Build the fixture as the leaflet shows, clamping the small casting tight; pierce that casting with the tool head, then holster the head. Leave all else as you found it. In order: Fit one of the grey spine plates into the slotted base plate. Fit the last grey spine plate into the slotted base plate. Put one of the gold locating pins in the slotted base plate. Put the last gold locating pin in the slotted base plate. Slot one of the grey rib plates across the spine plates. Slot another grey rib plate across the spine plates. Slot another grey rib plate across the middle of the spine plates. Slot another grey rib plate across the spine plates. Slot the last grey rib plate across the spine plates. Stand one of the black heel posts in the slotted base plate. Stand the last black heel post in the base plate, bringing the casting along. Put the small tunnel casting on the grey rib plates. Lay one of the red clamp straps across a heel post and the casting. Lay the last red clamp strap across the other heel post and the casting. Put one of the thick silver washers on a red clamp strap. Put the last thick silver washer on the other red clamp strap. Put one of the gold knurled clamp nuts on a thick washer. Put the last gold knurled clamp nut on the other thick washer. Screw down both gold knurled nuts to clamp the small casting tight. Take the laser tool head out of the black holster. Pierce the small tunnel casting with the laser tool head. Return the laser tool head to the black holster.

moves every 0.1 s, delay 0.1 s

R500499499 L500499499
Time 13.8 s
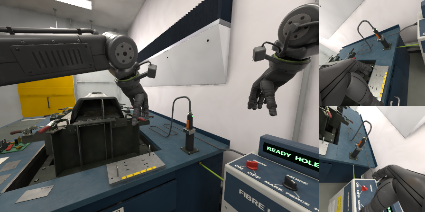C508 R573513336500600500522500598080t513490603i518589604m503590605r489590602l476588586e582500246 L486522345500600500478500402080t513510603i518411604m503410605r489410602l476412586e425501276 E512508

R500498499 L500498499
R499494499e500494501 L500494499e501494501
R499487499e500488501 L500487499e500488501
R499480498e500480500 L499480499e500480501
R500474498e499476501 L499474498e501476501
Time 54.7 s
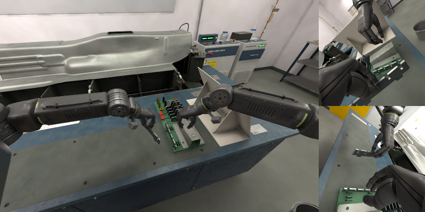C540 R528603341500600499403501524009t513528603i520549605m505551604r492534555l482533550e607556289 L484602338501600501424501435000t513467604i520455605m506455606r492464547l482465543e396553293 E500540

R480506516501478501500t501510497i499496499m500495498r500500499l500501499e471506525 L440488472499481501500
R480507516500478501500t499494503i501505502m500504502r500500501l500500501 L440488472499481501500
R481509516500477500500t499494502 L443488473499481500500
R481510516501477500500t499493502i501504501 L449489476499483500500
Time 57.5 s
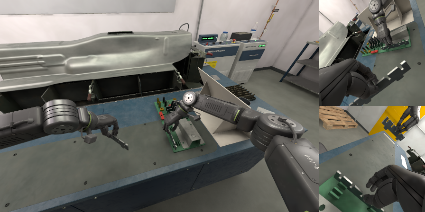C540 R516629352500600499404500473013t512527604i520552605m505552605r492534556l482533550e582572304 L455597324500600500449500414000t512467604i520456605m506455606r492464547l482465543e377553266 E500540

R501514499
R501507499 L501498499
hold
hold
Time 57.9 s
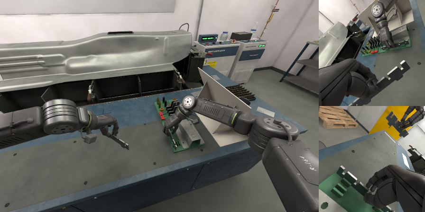C540 R516633352500600499404500473013t512527604i520552605m505552605r492534556l482533550e582573304 L455597324500600500449500414000t512467604i520455605m506455605r492464547l482465543e377553267 E500540

hold
Rt500503500i500497500m500497500
Rt500505500i500495500m500495500
Rt500505500i500495500m500494500
Rt500505500i500494500m500494500
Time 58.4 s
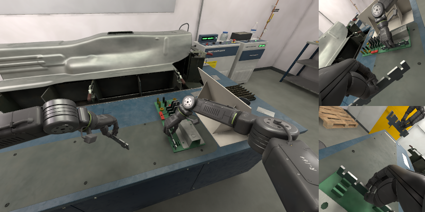C540 R516633352500600499404500473005t512530604i520548606m505548606r492534556l482533550e582573304 L455597324500600500449500414000t512467604i520455605m506455605r492464547l482465543e377553267 E500540

Rt500504500i500494500m500494500
Rt500501499i499497499m500499499
Rt501508497i498497498m500497497r500500499l500500499
Rt502514494i498494496m499494496r500500497l500500498
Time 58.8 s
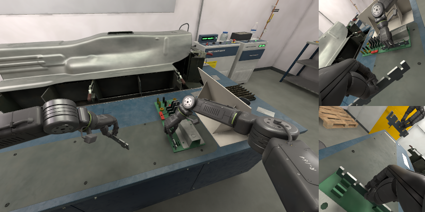C540 R516632352500600499404500473001t512531605i520544606m505545605r492534555l482533550e582573304 L455597325500600500449500414000t512467604i520455605m506455605r492464547l482465543e378553267 E500540

Rt502518493i498494496m499493496
Rt502516494l501500498
Rt502516494i498492497m500492497r500500498l501501498
Ri499491497r500500498
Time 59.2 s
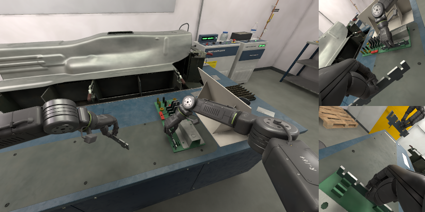C540 R516633352500600499404500473000t512533604i519545605m505545605r492534552l482533547e582573304 L455597324500600500449500414000t512467604i520455605m506455605r492464547l482465543e377553267 E500540

Rr500500498l500500498
hold
Rr500500498l500500498
R501492499
R501479499
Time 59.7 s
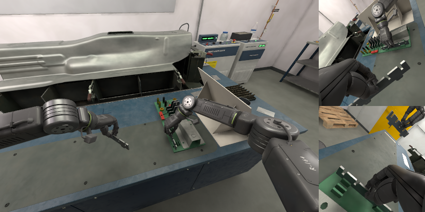C540 R516632352500600499404500473000t513533604i521545606m506545605r492534550l482534545e582573304 L455597324500600500449500414000t512467604i520455605m506455605r492464547l482465543e377553267 E500540

R501465499r500501498l500501498
R501453498500501500500
R504451495500505500500e514476498
R509455491500510500500e523477492
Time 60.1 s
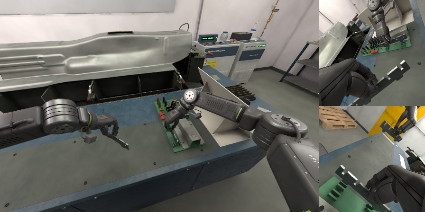C540 R516619352500600500403500475000t513533604i521544605m506545606r492535548l482535543e585567303 L455597324500600500449500414000t512467604i520455605m506455605r492464547l482465543e377553266 E500540

R514464487500516500500i497493497r500501499e531480486
R518474484500520501500e534482483
R519482483500522501500e534487480
R519488482500522501500e533488478
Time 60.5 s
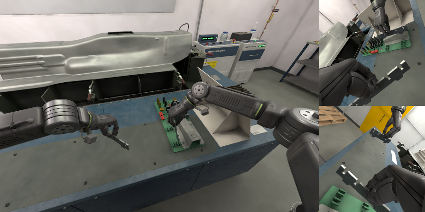C540 R521610348500600500400500493000t513533604i519545606m506544606r492536547l482535543e593562300 L455597324500600500449500414000t512467604i520455605m506455605r492464547l482465543e377553267 E500540

R519490482499522500500
R519491482499522500500
R519490483500522500500
R519490482500522500500
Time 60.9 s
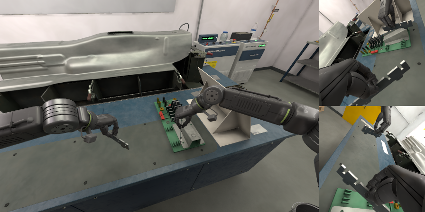C540 R528606342500600500403500523000t513533604i519545606m506544606r492536547l482535543e607556290 L455597325500600500449500414000t512467604i520455605m506455605r492464547l482465543e377553267 E500540

R518490482500522500500
R518491482500523501500
R518491483500523501500
R518491483500523500500
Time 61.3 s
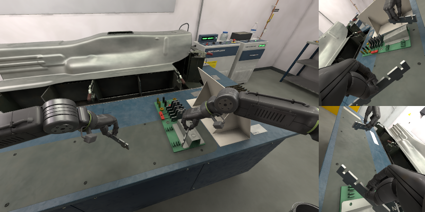C540 R534603336500600501412499548000t513533604i519545606m506544606r492536547l482535543e614554281 L455597325500600500449500414000t512467604i520455605m506455605r492464547l482465543e377553267 E500540

R518491483499522500500
R519490483500522500500
R519491482500522500500m498492495
R519491482500523500500
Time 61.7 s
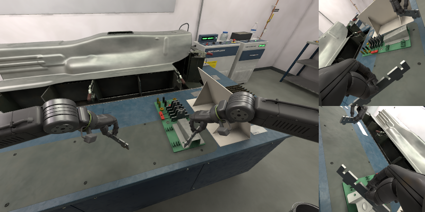C540 R540600330500600501428499569000t513533604i519545606m506544605r492536547l482535543e620552272 L455597325500600500449500414000t512467604i520455605m506455605r492464547l482465543e377553267 E500540

R518491483500522500500e510496480
R517491484500521500500e508494482
R513493487499517500500e506496487
R508495492
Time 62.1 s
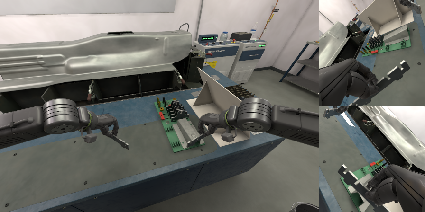C540 R546598325500600501447499585000t512533604i519545606m504544605r492536547l482535543e623551266 L455597325500600500449500414000t512467604i520455605m506455605r492464547l482465543e377553267 E500540

hold
hold
Rt501515494m500493497
hold
